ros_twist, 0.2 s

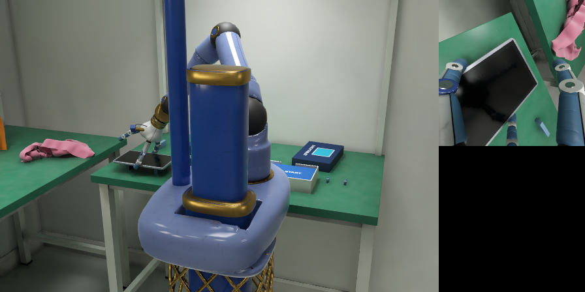R 325 513 863, -1 60 -80, 87 40 29, 142, tips 0 -86 144, 71 41 147, -67 39 146. Base. Camera -1147 -365 1463, 89 33 -32, 34 -94 -1

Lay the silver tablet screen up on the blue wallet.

twist: {linear: {x: -0.001, y: -0.003, z: 0.063}, angular: {x: 0.00, y: 0.00, z: 0.00}}
gripper: {position: 0.133}
thumb: {thumb_x: 0.000, thumb_y: 0.000, thumb_z: 0.000}
index: {index_x: 0.000, index_y: 0.000, index_z: 0.000}
middle: {middle_x: 0.000, middle_y: 0.000, middle_z: 0.000}
cmd_vel: {linear: {x: 0.000, y: 0.000}, angular: {z: 0.00}}
